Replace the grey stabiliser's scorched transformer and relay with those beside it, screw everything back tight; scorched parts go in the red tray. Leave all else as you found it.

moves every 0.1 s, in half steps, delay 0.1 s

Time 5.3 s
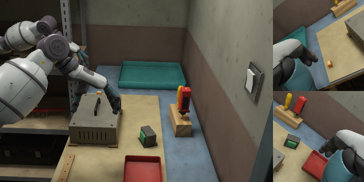C527 R468622453499600499600501510119t521486652i530630654m506630655e377618370 L417641595501600500400501490119t521513652i530370654m506370654e286628614

hold
R500498500 L508496493501500503500t500497501i500503501m500504500
L522490480503500506500t500496501i500505501m500505500
R502498501 L540484465505500512500t500496501m500505500
L555480450505502516500t500496501i500505500m500505500e613504482
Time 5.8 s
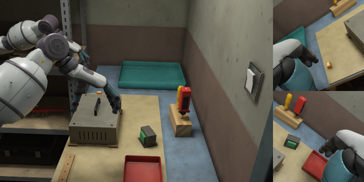C527 R467621453500600499600500510119t521486652i530630654m506630655e377618370 L420640593497600502401497490116t522510653i530375655m506374654e290627615

L565474440506502519500t500497501i500501500m500501500e632508468
L569472433506502522500t500482503i500510502m500505500e639498463
L570470431506500522500t500498500i500502500m500502500
R498498499 L572468428507500520500t500495501i500504501m500503500
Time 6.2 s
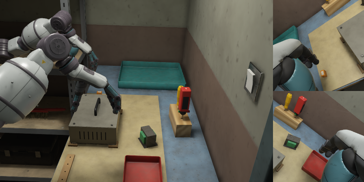C527 R468621453499600499600501509119t521486652i530630654m506630655e378618370 L433634580482598506402483491100t522500655i530381656m506378654e317627609

L573470421506502519500t500480501i500514501m500509500
L572470414502502517500t500503499i500498499m499500500e623464451
L568472410501500514500t500493500i500504500m500504500e606442474
L553478408495498504500t500515497i500489498m500495500e576442490
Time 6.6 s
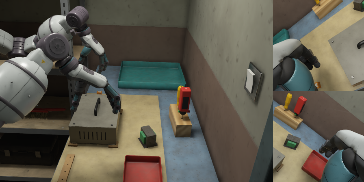C527 R468621453499600499600501510119t521486652i530630654m506630655e377618370 L446629565469595509405470491082t521490656i530390657m506384654e346621599

L532486405489494491500e539478483
L497504409479492477500t500510498
L467514418470490463500
L446522432465488456500
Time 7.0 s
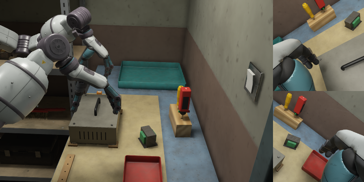C527 R468622452499600499600501510119t521486652i530630654m506630655e377618370 L453627542476597498403476489104t521504653i530379655m506379655e356617594

L434524441463486455500e367578518
L434524438460488457500e360572514
L438518430457492462500
L451510416454496475500
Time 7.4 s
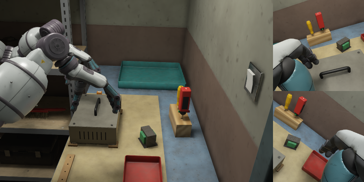C527 R467621453499600500600501510119t521486652i530630654m506630655e377618370 L442631526509595471402504483105t521505653i530379655m506379654e331633596

L465498406455500487500
L478492399455504496500
L483488397454506500500
L482490401453508502500
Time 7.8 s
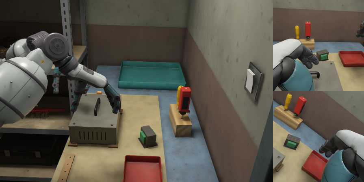C527 R468621452499600500600501510119t521486652i530630654m506630655e377618370 L435630504516579441402506482105t521505653i530379655m506379654e316646585

L474492401449510502500
L469496407448508499500
L466498420452506496500
L473502442462504498500
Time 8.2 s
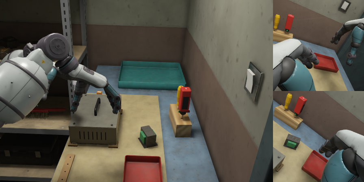C527 R468621453499600499600501510119t521486652i530630654m506630655e377618370 L431627484512557419401501486105t521505653i530379655m506379654e308655570

L482502463476502498500
L494502483488502498500
L498502495
hold
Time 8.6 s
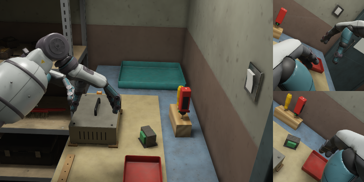C527 R467621453500600500600501510119t521486652i530630654m506630655e377618370 L426626474511540409401500489105t521505653i530379655m506379654e301659563

hold
B500500501
B504500508
B511501521
B519502536
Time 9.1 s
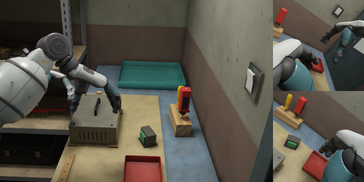C527 R468621454500600500599500510119t521486652i530630654m506630655e379618371 L426626475511539409401500488105t521505653i530379655m506379654e300659563

L507504504499500502500 B527503550
B532504561
B536505568
B537506571
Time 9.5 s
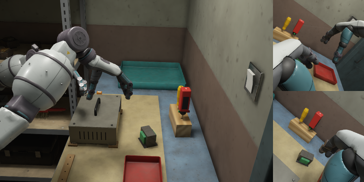C527 R478621477500600500598500522119t521486652i530630654m506630655e403618387 L434626493522539411403500476105t521505653i530379655m506379654e298659566

B537506571
B535505568
B531504561
B526503551
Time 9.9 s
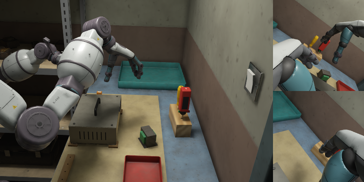C527 R489621527499600499590501544119t521486652i530630654m506630655e434618418 L443627533542539418411500454105t521505653i530379655m506379654e294659571

B520502538
B512502523
B505501509
hold
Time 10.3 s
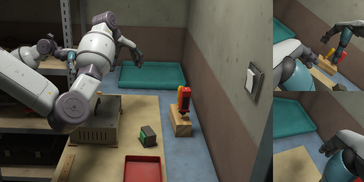C527 R490622554500600499584501555119t521486652i530630654m506630655e449618438 L444627554552539424417500444105t521505653i530379655m506379654e291659573

hold
hold
R502502501
hold
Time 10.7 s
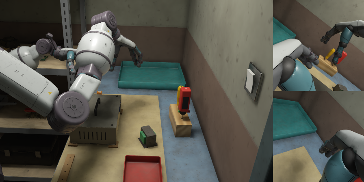C527 R490621553500600499584501555119t521486652i530630654m506630655e449618438 L443626553552539424417500444105t521505653i530379655m506379654e291659573

hold
hold
hold
L500500500
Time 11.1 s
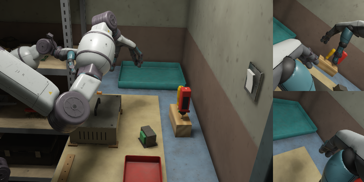C527 R490621554500600499584501555119t521486652i530630654m506630655e449618438 L443627554552539424417500444105t521505653i530379655m506379654e291659573

hold
Ri501500500
Ri502500500m501500500
Ri503500500m502500500
Rm503500500
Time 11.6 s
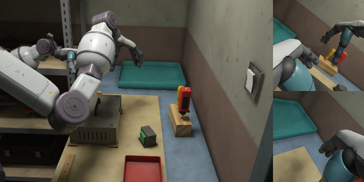C527 R490621554500600499584501555119t521486652i530629654m506630655e449618438 L443627554552539424417500444105t521505653i530379655m506379654e291659573

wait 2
Ri501500500
hold
R504500497t500502501i500495501m500498500 L503500499
R517498489500506500500t500505501i500492501m500494500 L515498494
R538498477500512500500t500508501i500490500m500491500 L525496491500502500500
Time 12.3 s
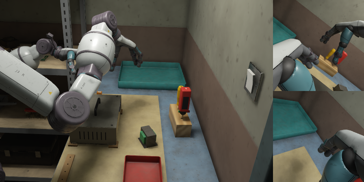C527 R490621553500600499584501555119t521487652i534628654m509630655e449618438 L443627554552539424417500444105t521505653i530379655m506379654e291659573

R562496461500518500500t500511501i500490500m500490500 L531494490
R585496449500526500500t500512501i500490500m500489500 L527496492
R601494437500530500500i500489500m500489500 L515498497
R608494432501532498500i500489500m500489500
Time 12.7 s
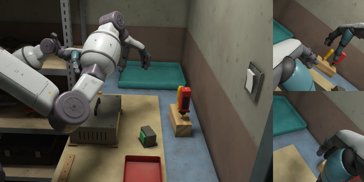C527 R503620546499600499590501543098t521498654i533615655m509618654e450616436 L449626552551539423417500445105t521505653i530379655m506379654e297659573

R611492431501534498500t500501498i500495500m500489500e514476483 L500498500
R611492431501534498500t500504499i500496500m500495500e517472489
R614492430499534497500t500508499m500496500e517472494
R611498431499528497500t500499500i500499500m500499500e515474497
